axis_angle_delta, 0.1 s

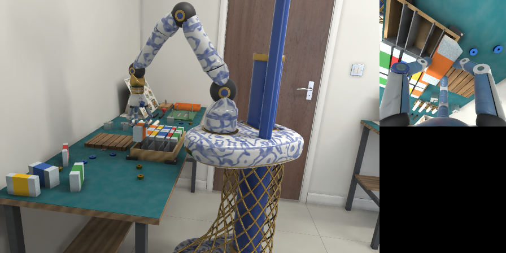R 340 -271 952, -3 1 -100, 82 -57 -3, 43, tips 0 -33 147, 22 16 145, -23 16 145. Base. Camera 732 1012 1342, -44 -85 -28, -89 45 5

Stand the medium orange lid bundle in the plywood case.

position: 0.0 0.3 -0.4; rotation: -0.49 0.50 0.71 0.7; gripper: 2.8; thumb: 0.0 1.1 -0.3; index: -0.5 -0.7 -0.2; middle: 0.6 -0.6 -0.2
